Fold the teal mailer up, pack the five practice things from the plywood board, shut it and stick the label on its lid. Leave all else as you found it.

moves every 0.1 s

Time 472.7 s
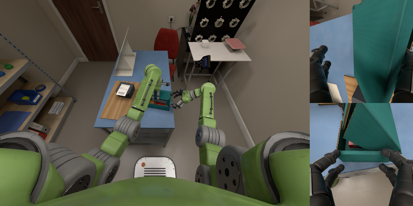C557 R540669360430570514517497599082t519450646i518548647m482548646r482453647e564618277 L510655377514593534482536408126t519584641i518423645m482423645r482587639e474618287 E500557

Rt500502500
Rt500502501
Rt500503501i500492500
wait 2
Ri500491501 L499500498t500499500r500499500
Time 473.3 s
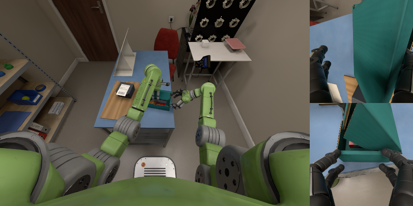C557 R540669360430570513516497599082t519451647i518549646m482548646r482453647e564618278 L510655377514593534482536408126t519584641i518423645m482423645r482587639e474618287 E500557

L497500496t500501500r500501500
Rt500503500 L495499489t500501499i500499499m500499499r500502499
L494498481i500499500m500499500r500501500
Rt499504500i500490501 L493497475501500500500t500500499i500498499m500498499r500500499
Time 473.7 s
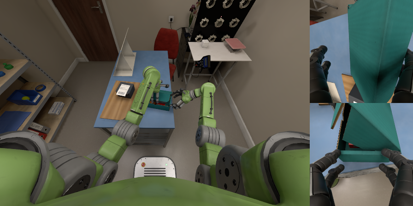C557 R540669360430570513516497599082t519451647i518549646m482548646r482453647e564618277 L508654371514593534482537409126t519586640i518422645m482422644r482589638e472620283 E500557

L493495473t500497502i500496498m500496498r500496502
L494490475501500499500t500494504i500505502m500504502r500490505
L496485479502500499500t500491505i500511504m500510504r500487507
L496478483502500500500t500492504i500513505m500511505r500487506e497500488
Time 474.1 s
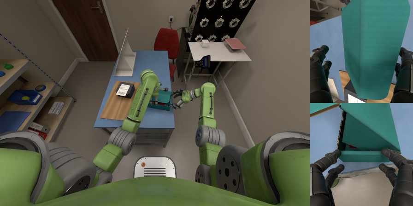C557 R540669360430570514517498599082t518451647i518549647m482548646r482453647e564618278 L507650362515592537483540410126t519579644i518428647m482427646r482579643e470622274 E500557

L497472487502500500500t500499501i500499500m500499500r500501500e499497495
R499500497 L498468492502500499500t500499501i500497499m500498499r500500501
R500490497t500505499i500489500 L498468496t500498502i500497499m500499499r500496502
R500487497 L499473499502500500500t500495502i500503500m500504500r500490503
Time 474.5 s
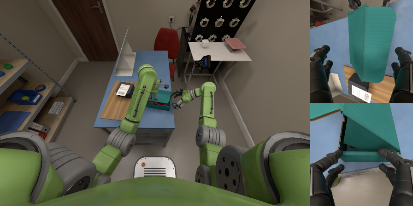C557 R540667359430570512516499599069t518455646i518540647m482548646r482453647e564617277 L506637359515590540483542411126t519576646i518428647m482428646r482576645e469620272 E500557

Rt500499500i500501500 L499479500502500500500t500493501i500505500m500505500r500490502
R499497501t500497500i500507500 L500488499502500500500t500494500m500505500r500493501
R499498507500501500500t500497501i500508500 L499496498t500494500i500504500m500505500r500494500
R500498511500502500500t500498500i500506500 Li500504500m500505500r500495500
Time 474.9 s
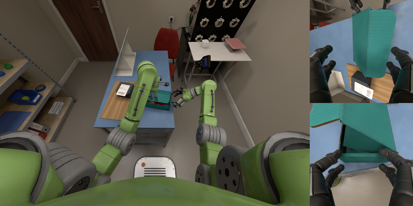C557 R540665361430571512517500599076t518453647i518545647m482548646r482453647e564616278 L506633359515590542483544412118t519568647i518434647m482435647r482565647e470618273 E500557

R500499511500503500500i500505500 L499502498501500500500t500496500i500504500m500505500r500495500
R499501508i500504500 L499501498t500492500i500504500m500505500r500495500
R498504503 L499501496t500491500i500505500m500505500r500495500
R498507499i500500499 L499501496501500499500t500490500m500505500r500495500
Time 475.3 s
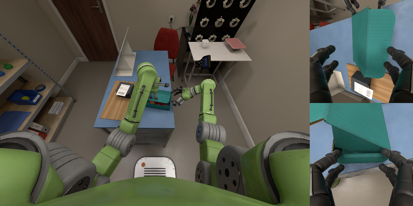C558 R540666364430570514519500598081t518452646i518549647m482548646r482453647e565616280 L506634358515589543483545412103t519558647i518439647m482441647r482559647e470618272 E500557

R498508499 L499501496t500493500i500505500m500505500r500495500
R498511498i500499500 L499501497t500493500i500509500m500505500r500495500
R498511499 L499501498t500495500i500505500m500506500r500494500
R498509499i500498501 L499502498501500500500t500494500i500508500m500505500r500495500
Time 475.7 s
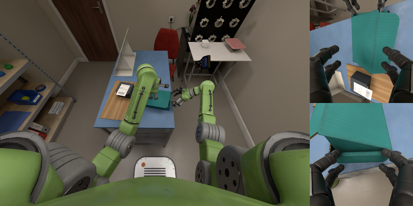C557 R540669365430570515519499598081t519451646i518548646m482548646r482453647e564617281 L506634358516589544483546413088t519550647i518446647m482447647r482553646e469619271 E500557

L498502498t500495500m500506500r500494500
R498508498 L498503498t500494500i500510500m500505500r500495500
L499502499i500504500m500505500r500495500
Rt499502501i500499501 L499501499t500501500i500504500m500505500r500495500
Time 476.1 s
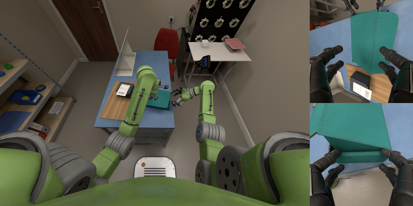C557 R540669365430569515520499598081t519450646i518548646m482548646r482453647e565617282 L505635358516588544483547413074t519544647i518454647m482453647r482547646e469620270 E500557

L500500499501500500500t500501500i500503500m500505500r500495500
Rt499503501 Lt499500500
Lt500498500
Rt498504501 Lt500497500i500506500m500506500r500494500
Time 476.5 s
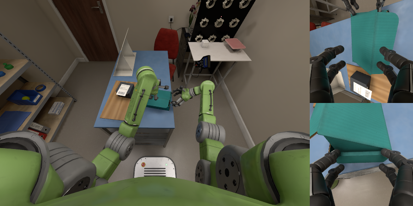C557 R540669365430569515519499598081t519451647i518548646m482548646r482453647e565617282 L506635357516588545483547414072t518544647i518457647m482457647r482543646e469621270 E500557

L498512495i500501500m500501500r500499500
L497529489t500499500m500499500
Rt498504500i500500501 L497537487500499500500i500498500r500502500
L498534491
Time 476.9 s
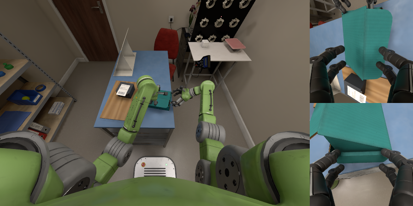C557 R540669365429569515520499598081t519451647i518548646m482548646r482453647e565617282 L505646354515588545484547413069t518543647i518458647m482457647r482542646e466625265 E500557

Rt498505500 L499526497r500501500
L499520501
Ri500499501 L500516503
L500517503
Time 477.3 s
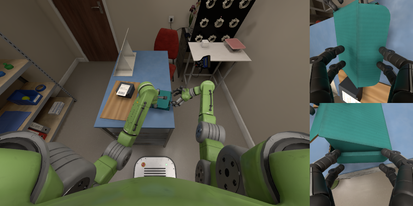C557 R540669365430569515520499598081t519451647i518548647m482548646r482453647e565617282 L505654354515588545484547413069t518543647i518458647m482457647r482543646e465629262 E500557

Rt498505500 L500516505499500500500
L501514506498500500500
L502508509497500500500
R498509498499499498500 L502503512496500500500
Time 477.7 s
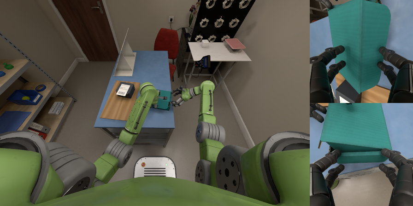C557 R540669365430569515520499598081t519451647i518548647m482548646r482453647e565617282 L506659356515590542484544412069t518543647i518458647m482457647r482545646e466629264 E500557

L502496513496500501500
Rt498505500 L502492514496500501500r500497501
L502492513495501501500r500496501
Ri500498501 L502495513495500501500r500495501
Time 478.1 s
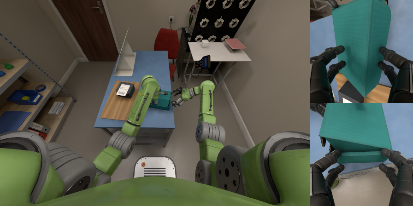C557 R540669365430570515520499598081t519452647i518549647m482548646r482453647e565617282 L506657361514592536483538409071t518544647i518457647m482457647r482547647e469625272 E500557

L501499511496500500500r500498500
Rt498506500 L501503509497500500500t500495500i500506500m500506500r500493500
Lt500492499i500510499m500510499r500490499
L500502503
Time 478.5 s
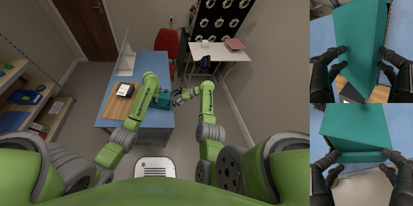C557 R540669365430570515520499598083t518451646i518550647m482548646r482453647e565617282 L507657364513594532483534407062t518542646i518464646m482463646r482544647e470623277 E500557

Ri500496500 Lt500492499i500507499m500508499r500490499
Lt500492499i500506499m500506499r500490499
Ri500494500 Lt500492500i500506500m500506500r500490500
Li500503500m500503500r500493500
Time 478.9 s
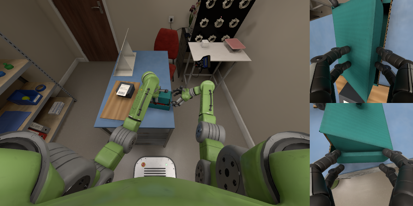C557 R540669365430569515520499598083t518451646i518551646m482548646r482453647e565617282 L507657364513594532483534407049t518536646i518471646m482471645r482538646e470623277 E500557

Ri500493501 Lt500496501i500500501m500500501r500496500
Rt498507500i500492501 Lt500498500i500498500m500498501r500498500
Lt500499500i500497500m500497501r500499500
Ri500491501 L500504501i500497500m500497500r500499500
L499507501t500499500i500497500m500497500r500500499
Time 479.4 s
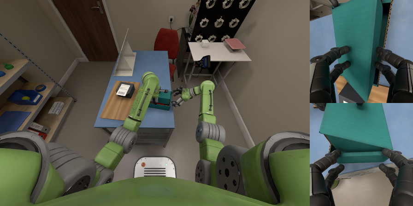C557 R540669365430570515520499598083t518451646i518550646m482548646r482453647e565617282 L507658364513594532483534408052t518536646i518469646m482468646r482538647e470623276 E500557

Ri500491500 L499510500
Ri500490500 L499509500t500499500i500498500m500498500
L500507500r500499500
Rt499508501i500490501 L500503500500500500500
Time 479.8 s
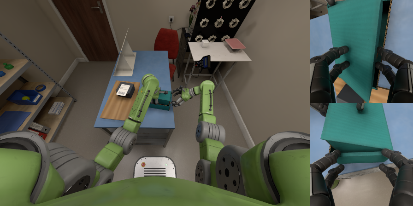C557 R540669365430570514520500598082t518451646i518549646m482548646r482453647e565617282 L507661363513594532483534407055t518538647i518467646m482466646r482539646e470624276 E500557

L499502499495500501500t500499500i500501500m500501500r500499500
L499502498489500502500t500501500i500499500m500499500r500501500
L499503498486500503500t500501500m500499500r500502500
L498504496486500503500t500501500i500497500m500499500r500502500
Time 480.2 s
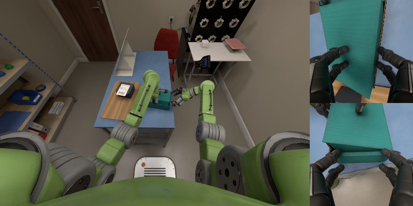C557 R540669365430570514519499598081t519451647i518548647m482548646r482453647e565617282 L506662362511598518482520404057t518539647i518466646m482464646r482541646e472620281 E500557

L497504493t500502500i500496500m500498500r500502500
Rt498508500 L497504490498500500500t500505500i500491500m500493500r500506500
Rt498509500 L497505487502500500500t500506500i500490500m500490500r500506500
Re498502499 L497505487503500500500m500492500r500503500e495513485
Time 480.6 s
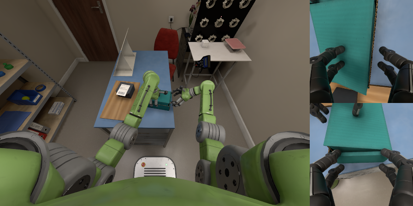C557 R540669365430570514519499598080t519452647i518548647m482548646r482453647e565617282 L506663358510598516482518403071t518545647i518457646m482453646r482546646e471620279 E500557

L497506488m500495500
Rt498509499 L497507489501500499500i500498501
L497508489501500499500i500500501m500502501
L497509489501500500500m500504501
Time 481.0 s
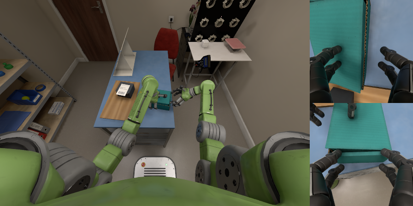C557 R540668365430570514519499598079t518453646i518547647m482548646r482453647e565616282 L505665353511598519482521404078t518546647i518452647m482447646r482547646e469623274 E500557

L498506492m500506501
Rt499507500 L499504496500500500500m500508500
Li500503500m500510500
Rt499506501i500493500 Li500503500m500511500
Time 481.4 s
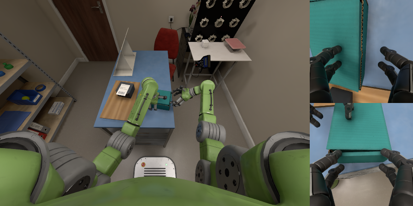C557 R540668365430570514519499598078t518453646i518547647m482548646r482453647e565616282 L504665352511597521482522404077t518546647i518452647m482448646r482547646e468625271 E500557

Li500504500m500511501
Lm500512501
L499504499m500513501
Ri500494500 L499506499m500513500
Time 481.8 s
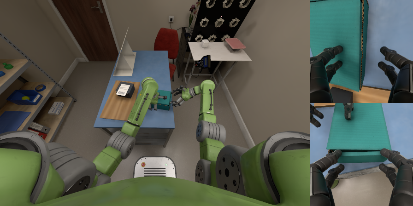C557 R540668365430570514519499598078t518453647i518547647m482548646r482453647e565616282 L504665352511597521482522404075t518546647i518455647m482450646r482547646e468625271 E500557

Rt499506500 L499510498m500514500
L499511497m500513500
Rt499505501i500495501 L499509498i500499500
Rt499504501 L499507498i500498500m500505501
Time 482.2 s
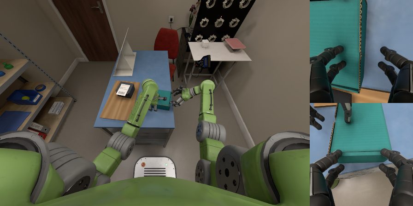C557 R540668365430570514519499598077t518454647i518547647m482548646r482453647e565616283 L505668352511597521482523404075t518546647i518456647m482458646r482546646e468626271 E500557

Lm500504501
Lm500504501
Rt499503500i500495500 Lm500504501
Rt499502500 Lm500503501
hold
Lm500502501
Rt499501500 L499502500m500501501
